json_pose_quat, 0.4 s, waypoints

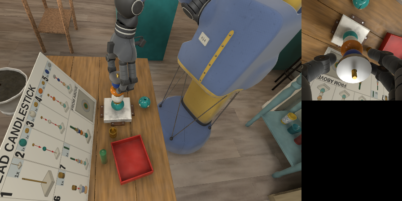R 662 11 197, 15 6 -99, -1 100 6, 61, tips 0 -42 177, 15 41 178, -15 41 178. Camera 862 399 663, -44 -44 -79, -82 54 16
{"arm": {"position": [0.662, 0.011, 0.197], "rotation": [0.077, -0.003, 0.996, 0.032], "gripper": 0.061, "thumb": [0.000, -0.042, 0.177], "index": [0.015, 0.041, 0.178], "middle": [-0.015, 0.041, 0.178]}}

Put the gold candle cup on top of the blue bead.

{"arm": {"position": [0.662, 0.011, 0.227], "gripper": 0.068, "thumb": [0.000, -0.046, 0.177], "index": [0.015, 0.045, 0.178], "middle": [-0.015, 0.045, 0.178]}}
